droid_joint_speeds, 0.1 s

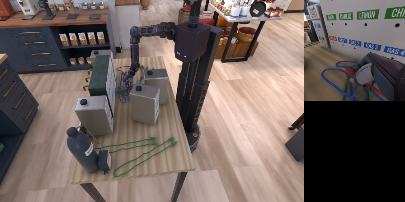R joints 54 74 -119 100 116 31 17, 397 -301 918, 29 58 -76, 91 -41 3, 3, tips 19 28 105, 13 49 107, 5 38 52, -9 36 47, -18 35 43. Torso joints 835. Base. Camera 971 605 1830, -48 -51 -71, -73 68 0

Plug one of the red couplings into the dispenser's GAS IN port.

[-0.01, 0.02, 0.00, 0.02, -0.01, 0.02, -0.01, 1.00, 0.000, 0.000, 0.000, 0.000, 0.000, 0.000, 0.000, 0.000, 0.000, 0.000, 0.000, 0.000, 0.000, 0.000, 0.000, 0.000, 0.000, 0.000, 0.00]
